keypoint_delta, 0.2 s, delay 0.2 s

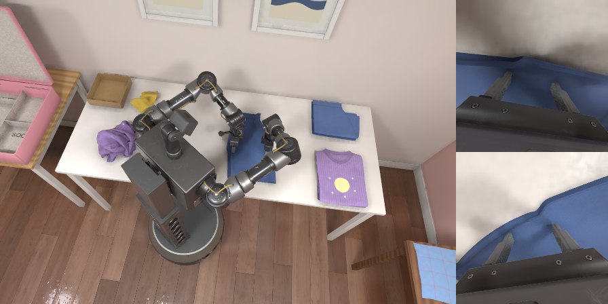R 293 1513 863, 0 100 0, -14 0 -99, 80. L 96 1514 888, 0 100 0, 14 0 99, 80. Base. Camera 2344, 3 88 48, 100 -4 0

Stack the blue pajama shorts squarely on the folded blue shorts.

R500503500 L500503500501500500501499500
